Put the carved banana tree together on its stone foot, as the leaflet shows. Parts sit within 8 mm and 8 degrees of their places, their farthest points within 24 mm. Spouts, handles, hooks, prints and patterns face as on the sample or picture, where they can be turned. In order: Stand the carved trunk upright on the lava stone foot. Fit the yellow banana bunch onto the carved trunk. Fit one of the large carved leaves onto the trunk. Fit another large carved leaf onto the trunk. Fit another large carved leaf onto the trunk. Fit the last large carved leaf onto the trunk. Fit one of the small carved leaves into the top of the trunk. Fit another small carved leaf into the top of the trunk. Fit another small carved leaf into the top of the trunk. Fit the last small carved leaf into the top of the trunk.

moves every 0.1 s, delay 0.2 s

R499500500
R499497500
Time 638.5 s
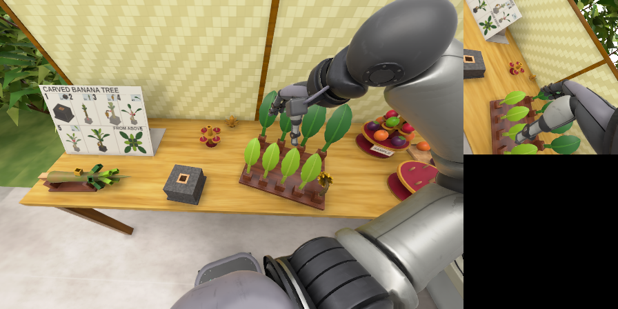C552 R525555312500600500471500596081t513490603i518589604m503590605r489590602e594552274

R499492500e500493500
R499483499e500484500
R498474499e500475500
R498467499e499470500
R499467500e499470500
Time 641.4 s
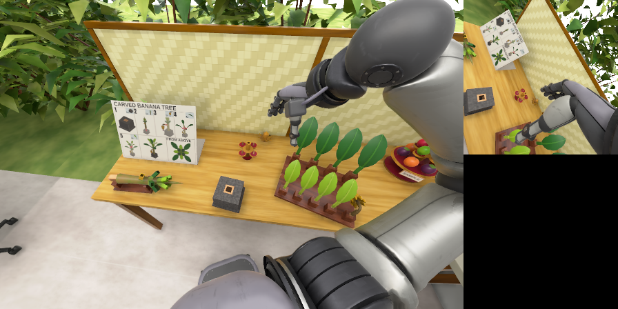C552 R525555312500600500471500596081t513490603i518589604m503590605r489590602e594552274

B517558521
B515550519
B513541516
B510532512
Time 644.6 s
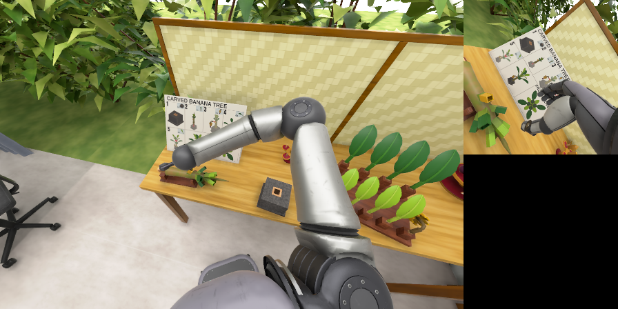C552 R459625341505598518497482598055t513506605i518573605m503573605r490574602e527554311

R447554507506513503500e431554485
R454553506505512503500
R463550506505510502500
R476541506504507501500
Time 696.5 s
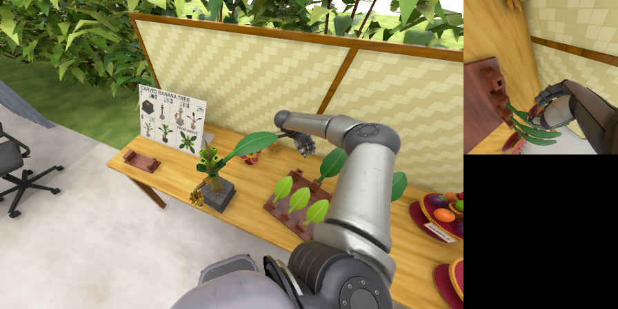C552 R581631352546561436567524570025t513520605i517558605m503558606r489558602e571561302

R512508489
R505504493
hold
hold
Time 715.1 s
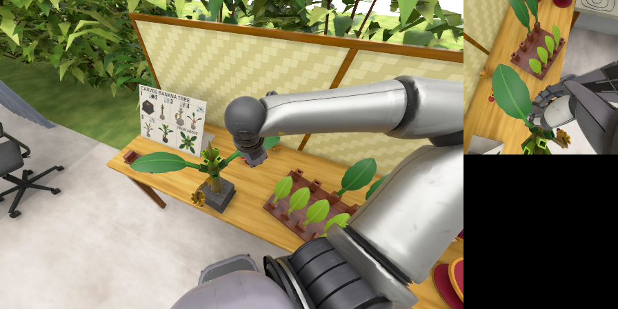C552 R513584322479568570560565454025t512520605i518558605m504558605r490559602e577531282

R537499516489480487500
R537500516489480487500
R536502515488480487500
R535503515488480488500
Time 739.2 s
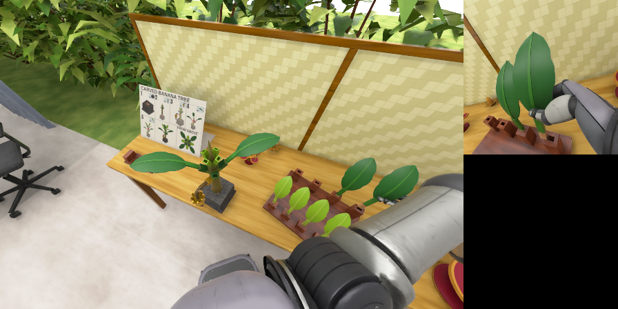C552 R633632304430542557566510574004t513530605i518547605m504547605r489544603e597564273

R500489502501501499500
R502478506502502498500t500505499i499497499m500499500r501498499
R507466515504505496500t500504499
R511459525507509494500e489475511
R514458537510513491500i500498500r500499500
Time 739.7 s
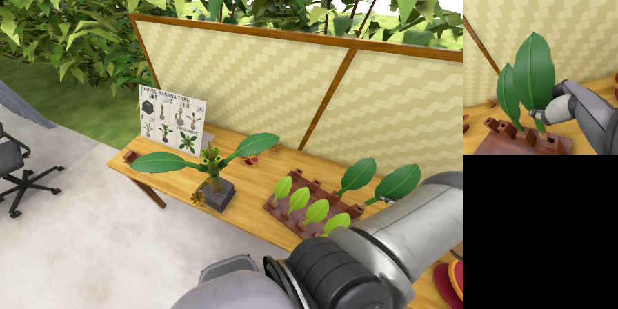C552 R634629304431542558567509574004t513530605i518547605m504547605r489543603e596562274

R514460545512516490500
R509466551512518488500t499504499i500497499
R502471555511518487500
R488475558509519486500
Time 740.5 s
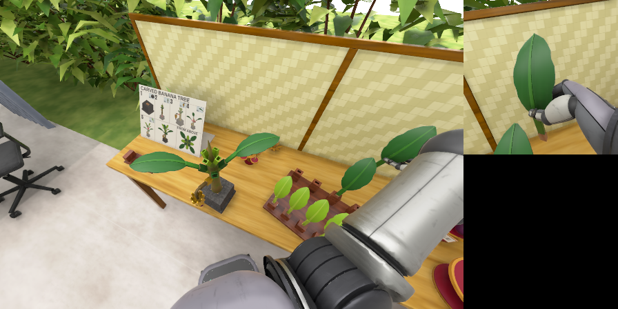C552 R638608333463540584585478548005t513529605i518547606m504546605r489543603e585544283

R433493538493507494500
R430494532491504495500
R429495528489501497500
R428495524488498499500
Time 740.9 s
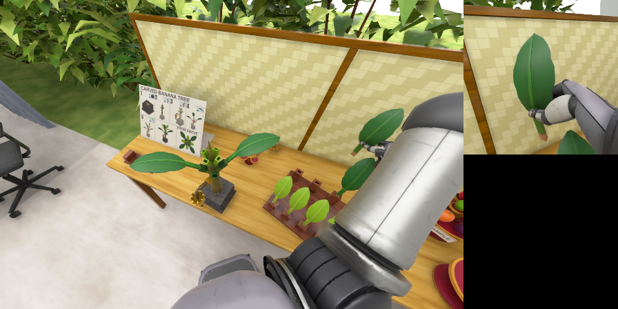C552 R618605349480545587588470536005t513529605i518547606m504546605r489543603e568531290

R427494522487497500500
R427493519487495501500
R427493517486494502500
R427493515485492504500e451479489
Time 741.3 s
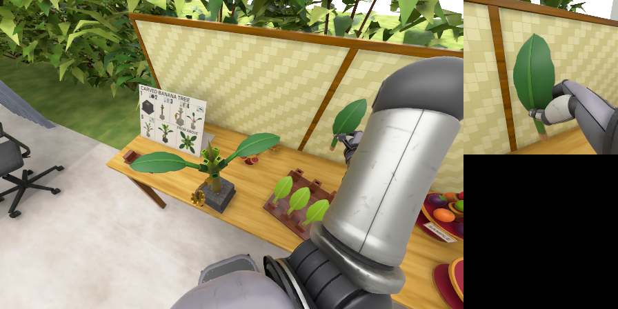C552 R599604356480555581588473540005t513529605i518547606m504546605r489543603e555525292

R426492514484490505500
R426491512484489505500
R426491510483488506500
R427490509483486507500
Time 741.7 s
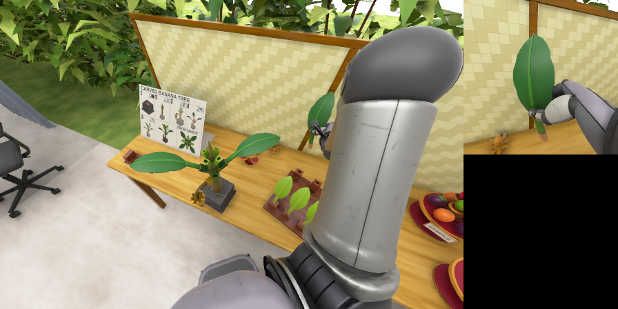C552 R573602362471568568584485552005t513529605i518547606m504546605r489543603e536517288

R427489508483485508500
R429489507483484509500
R430489506483483509500
R432489505483482510500
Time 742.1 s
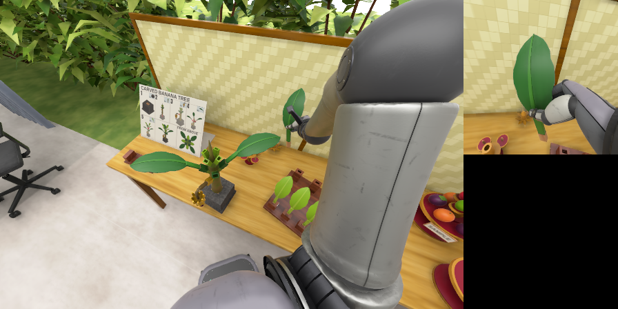C552 R549600365457576549576502564005t513529605i518547606m504546605r489543603e536511280

R434489504484482510500
R437488503484482511500
R439488502485482511500
R440489501485481511500
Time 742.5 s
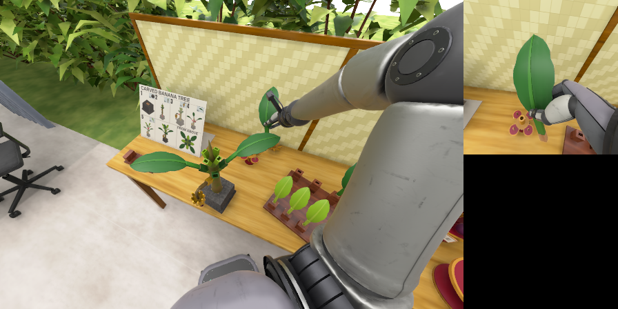C552 R530597365444578528564520574005t513529605i518547606m504546605r489543603e545511279

R442490500486481512500
R444490500486481512500
R445490499487482513500
R446491498487482513500e508533530
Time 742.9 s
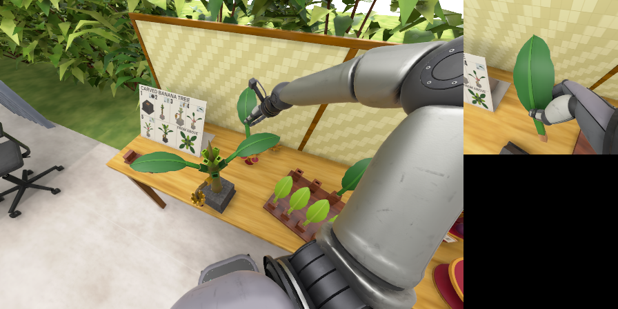C552 R510594365432573503545539580005t513529605i518547606m504546605r489543603e555518284

R447492497488482514500
R448494496488482514500
R450495494488482514500
R454498492489483513500
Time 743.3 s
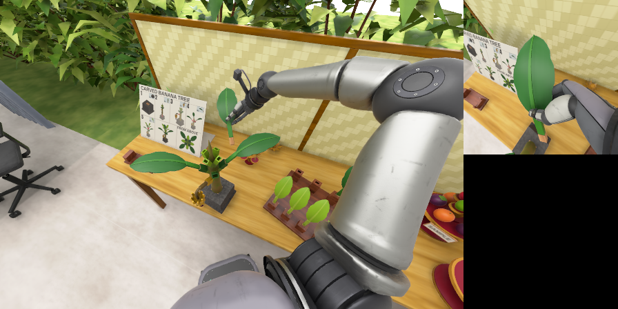C552 R492592364424562478522556580005t513529605i518547606m504546605r489543603e558528293

R460501490491485512500
R470505488493489509500
R480507487495492507500
R489506489
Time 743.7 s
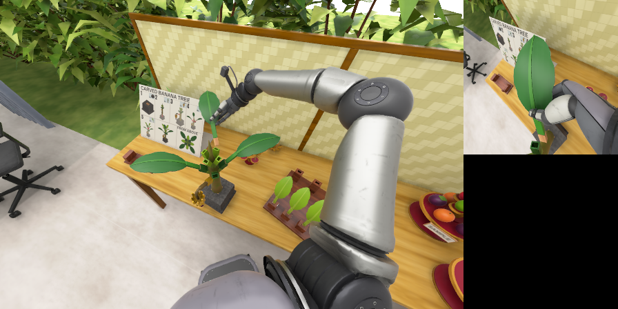C552 R476591361423545455496568573005t513529605i518547606m504546605r489543603e553539303

hold
hold
hold
hold
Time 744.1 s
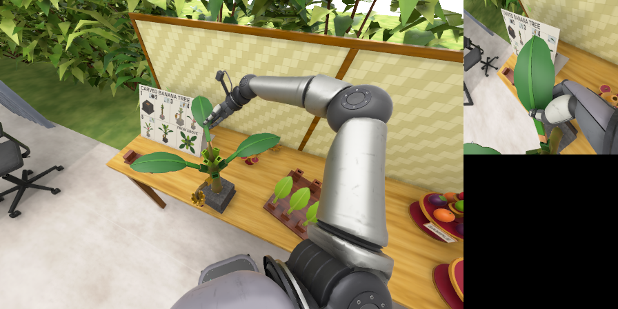C552 R473592358424540449489570570005t513529605i518547606m504546605r489543603e553541304

hold
hold
hold
R500499497
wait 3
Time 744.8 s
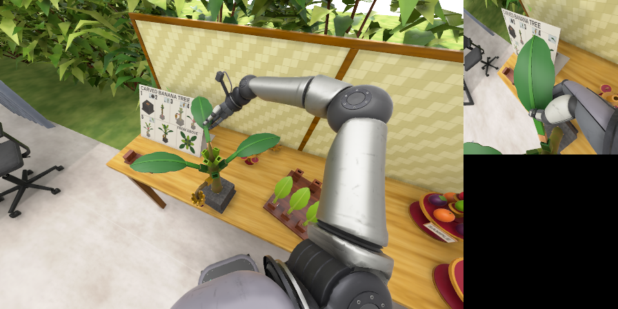C552 R473593357424540449489570570005t513529605i518547606m504546605r489543603e553541304

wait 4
R500500497504501501500
R501501495507501502500
R501502494
R501502494
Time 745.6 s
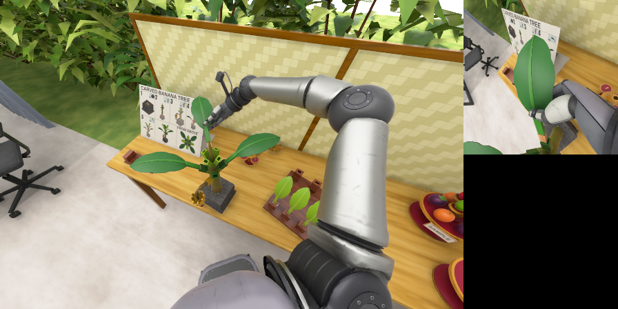C552 R473593357423540450489569572005t513529605i518547606m504546605r489543603e554540303

R500502495
R500503495
R500503495
R500503495
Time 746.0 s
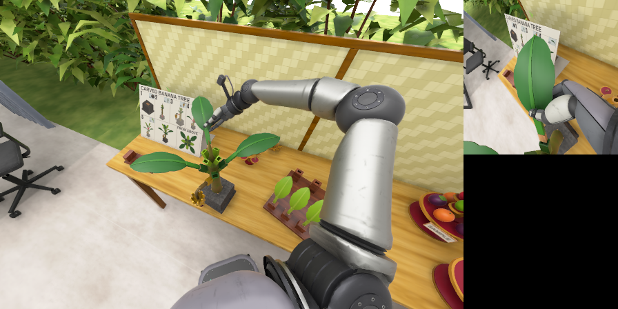C552 R473594356422541452489566575005t513529605i518547606m504546605r489543603e556540302

R500504494
R500504494
hold
hold
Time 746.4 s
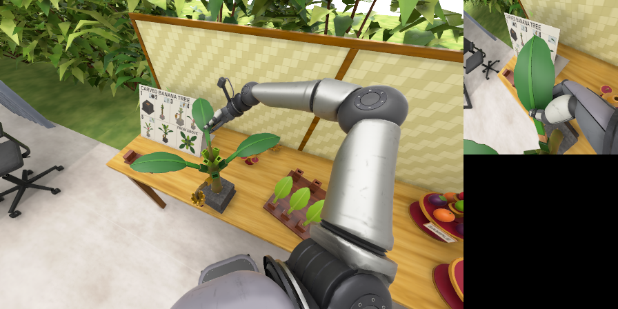C552 R474595355422541452489566575005t513529605i518547606m504546605r489543603e557540302

hold
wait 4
R500500496501500500500t500508497i500495498
R501501493t500514495i499492497m500498499r501498499
R502502491t501518493i499489496m500496498r501497499
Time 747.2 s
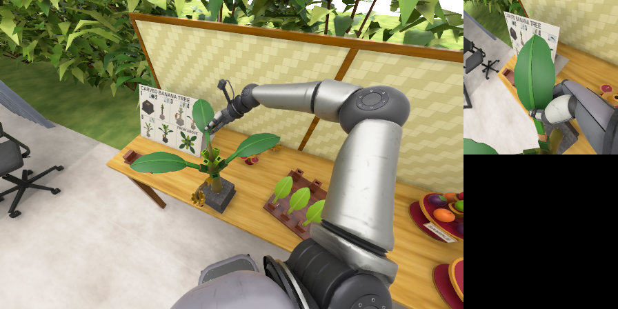C552 R474596354422541452489566575005t513530605i518547606m504546605r489543603e558540302

R502503490501500500500
R502505489r500497498
R502507489
R502508489
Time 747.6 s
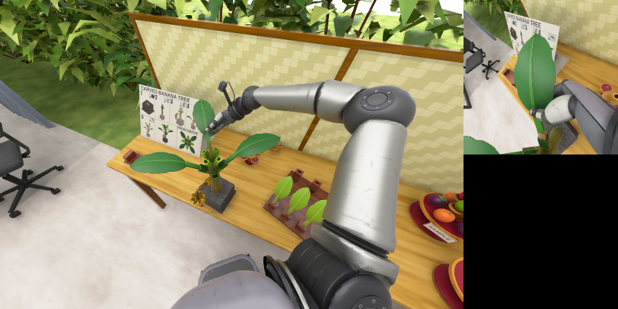C552 R475596352422542453489565575003t513531604i517547606m503546605r490543603e559539301

R502508489
R501508490
R501508490
R501506492
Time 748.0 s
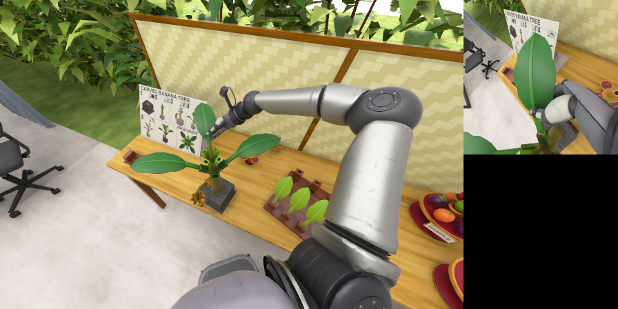C552 R475599349422542453489565576002t513531604i517547606m503546605r489543602e561540300

Rt499516494r501498499
hold
hold
hold
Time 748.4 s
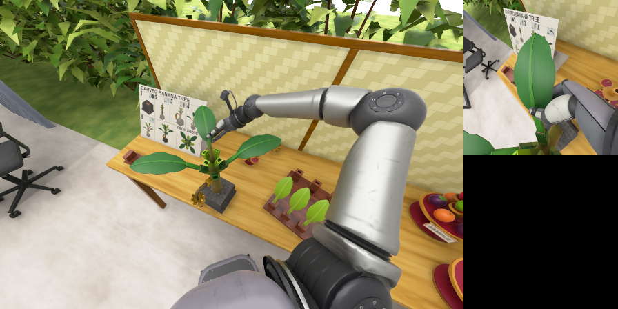C552 R476600348422542453489564576002t515532604i518547606m503546605r489542602e562540300

Rt496515494i499488495m500496498r500499499
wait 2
R500501497t497507498i500494498m500498499r500499500
R500501499t501500500i501500500m501500500r500500501
R500500500t500499500i500502500m500502500r500502500
R501499502500500499500t500498500i500503500m500503500r500503500
R507496507t499497500i500504500m500504500r500505500
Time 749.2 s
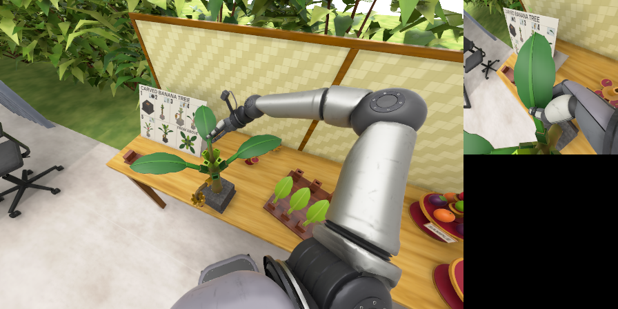C552 R476601348422542453489564576003t515531604i518548606m503546605r489543602e562540300

R515494513t499492500i500508500m500508500r500508500
R524492520t498492500i500508499m500509500r500512500
R530491523r500509500
R534491526t498497500r500507500e511512500
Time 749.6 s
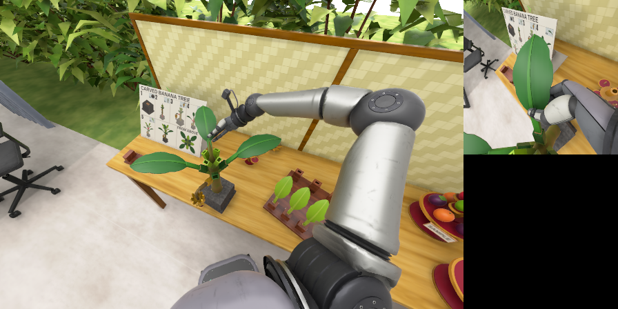C552 R478600350423542453489565576012t515527604i518553606m504551605r489548602e562540300

R537491525500500501500
R546495520502501503500t499499500
R556500513504501506500
R566507502506502510500
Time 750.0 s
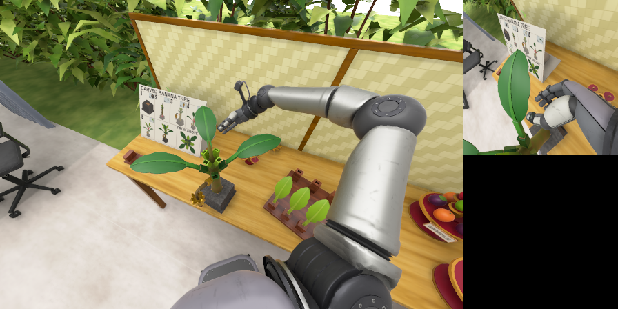C552 R488598358422542453489565576024t513521604i518558605m503558605r489558602e565543300

R570512492507502512500
R571515483508503513500
R569516477509503512500
R568516473509504511500
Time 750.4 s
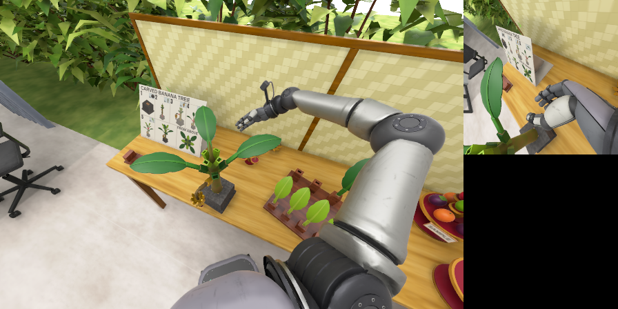C552 R510599360417536457484559579025t513521604i518558605m503558605r489559602e582553291

R567516470509504510500
R566516468508505509500
R565515466507506507500e526568440
R564514464506507505500e516566440
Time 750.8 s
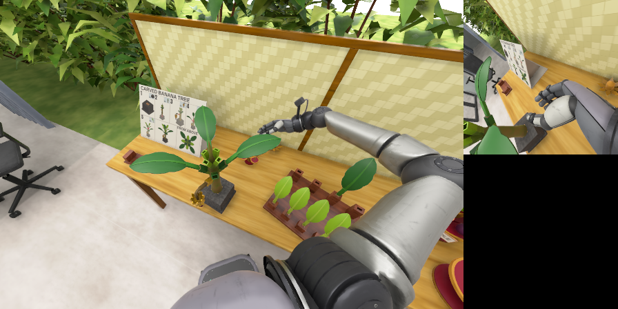C552 R529603354412530463482550585025t513521604i518558605m503558605r489559602e594564279

R565512463505508503500
R565510462504509500500
R566509461504510498500
R565508460503511496500
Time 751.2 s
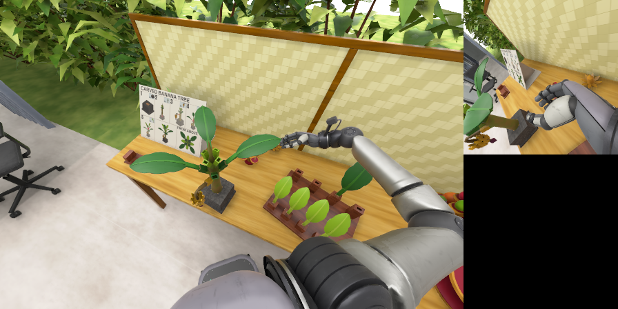C552 R550608344408527472484542590025t513521604i518558605m503558605r489559602e600584260

R565507460503512495500
R565505459502513494500e493515454
R564504459501514492500e493510458
R564504459501515491500e492507461
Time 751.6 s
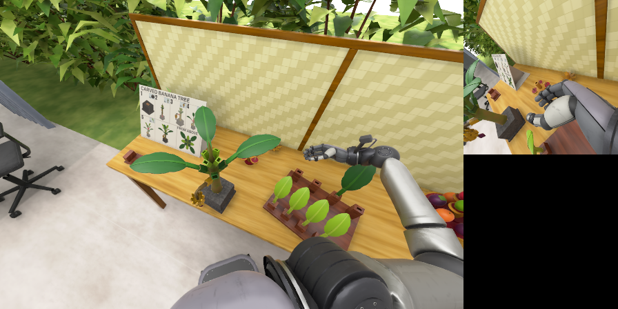C552 R571611332406530484496538592025t513521604i518558605m503558605r489559602e600594243

R563504459500516490500e492502464
R563506460500518489500e492499466
R564507462499519488500e493497471
R565511466498519487500e494496476
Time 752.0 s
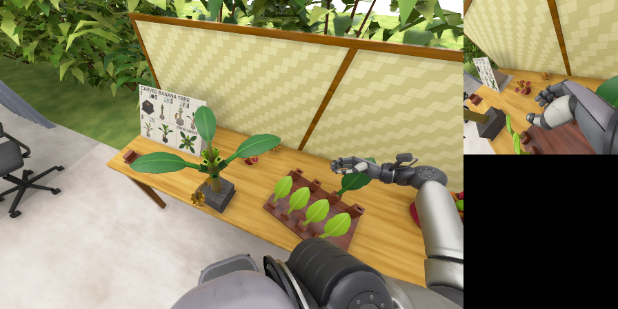C552 R591613320408538500515536592025t513521604i518558605m503558605r489559602e597597230

R565514471498520486500e496495483
R564520479496520485500e499495492
R561525488495519485500
R552531499494517486500
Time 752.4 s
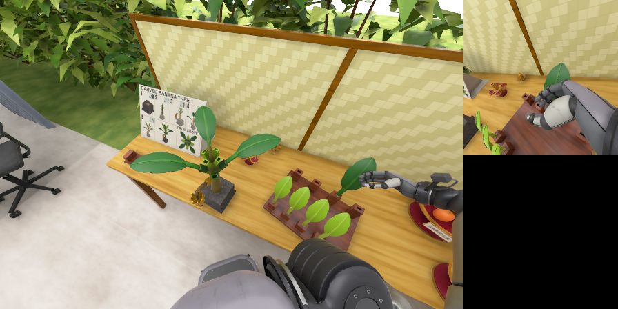C552 R615617309417552520541533585025t513521604i518558605m503558605r489559602e595595221

R538534509494514487500
R519530514496510491500
R503523514497506494500
R495513510
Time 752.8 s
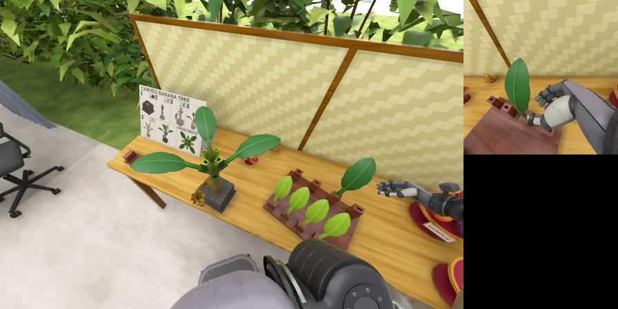C552 R631626308429563530559531575025t513521604i518558605m503558605r489559602e596594223

hold
hold
hold
hold
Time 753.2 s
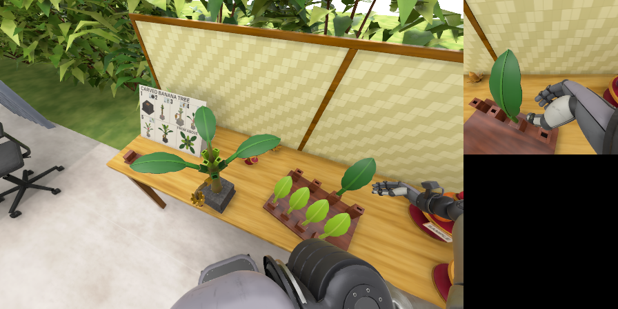C552 R632632311434568532564529571025t513521604i518558605m503558605r489559602e596595224

hold
hold
hold
hold
R498499502
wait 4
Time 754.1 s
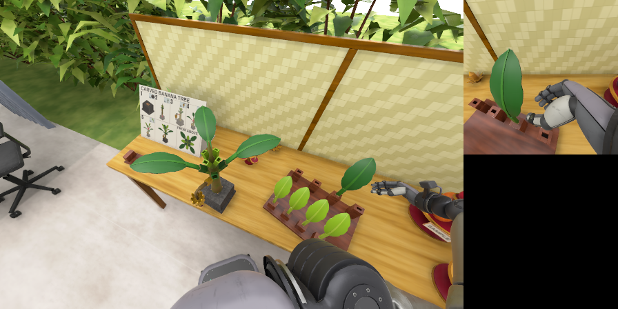C552 R631632312434568532564529571025t513521604i518558605m503558605r489559602e596595224

R491504505
R483508509e498506499
R474513513e497508498
R470514515t500504500i500497500m500497500r500497500e497508498
R471513514t500505500i500496500m500496500r500496500e497506498
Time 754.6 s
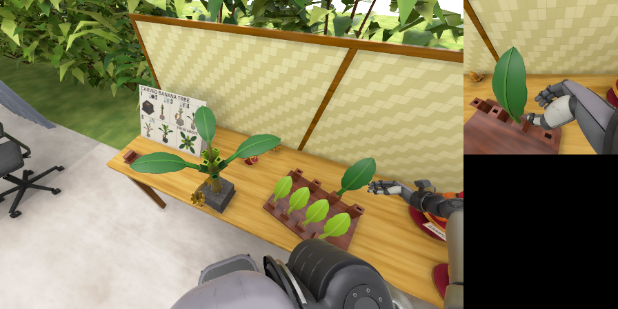C552 R628634314434568532564529571025t513521604i518558605m503558605r489559602e596596223

R475511512t500505500m500496500
R484506508t500504500i500496500m500496500r500496500
R491503505t500504500i500496500m500496500r500496500
Rt500504500i500496500m500496500r500496500
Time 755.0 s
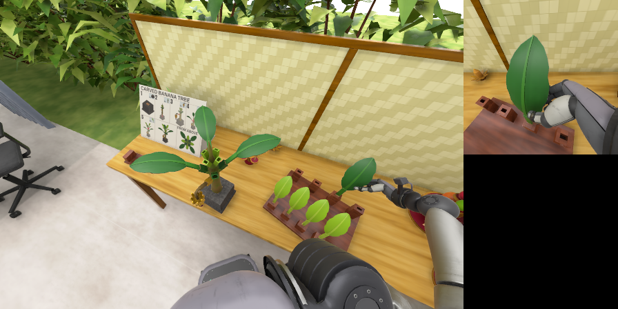C552 R620638318434568532564529571015t513526604i518554605m503553605r489554602e595597222

Rt500504500i500496500m500496500r500496500
Rt500504500i500496500m500496500r500496500
Rt499500500i500496500m500496500r500496500
Ri500495500m500496500r500496500
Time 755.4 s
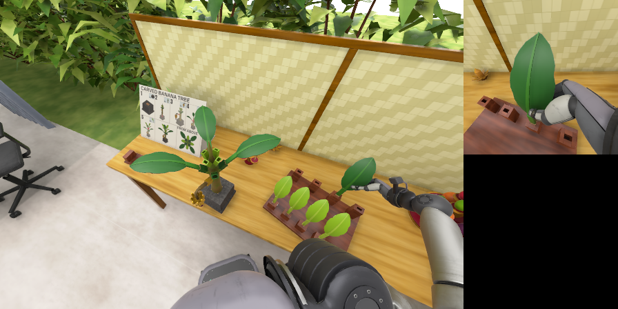C552 R619639318434568532564529571007t513530605i518550605m503549605r489550602e595597222

R499499501i500495500m500501500r500496500
R499494500i500495500m500501500r500496500
R499487500t501505498i500499499m500499499r500495500
R499480500t501507498
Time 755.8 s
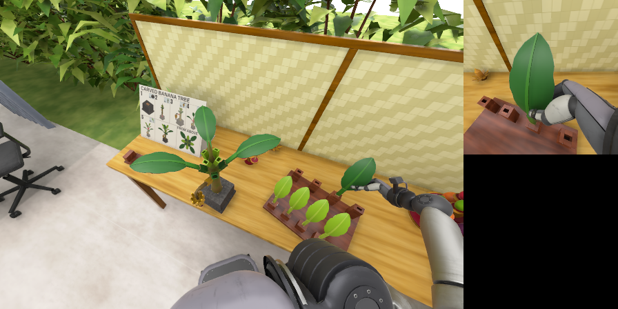C552 R619638318434568532564529571005t512528605i518545606m503548605r489545602e595597222

R499476501m500497500
R499474501i500498499m500498500r500499500
R499475501t500505499e503494501
R499482500i500497499
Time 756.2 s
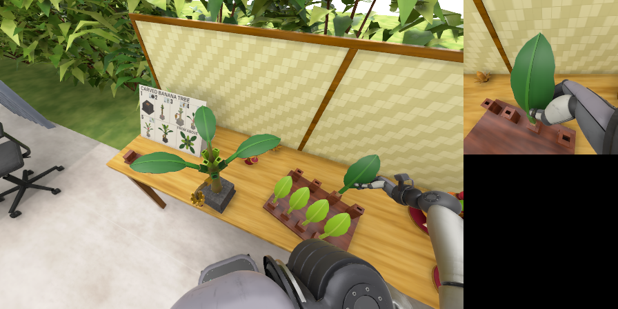C552 R619633318434568532564529571003t513530604i518546605m503546605r489542602e595595222

R499489500
hold
hold
Rt499504499i499496499r501499499
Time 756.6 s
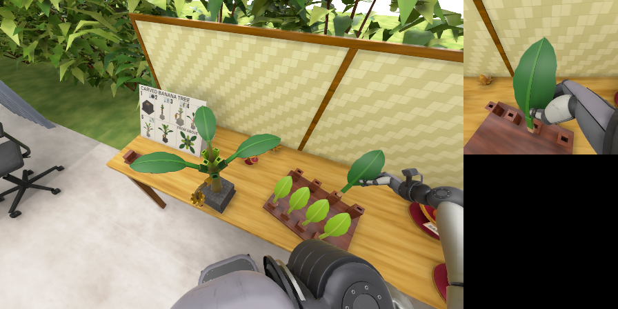C552 R619627318434568532564529571003t513531604i518546605m503546605r489542602e596594222

hold
R497494501500498500500t499503499i500497499
R495484503500497500500i500498499r500501500
R491474507500492499500
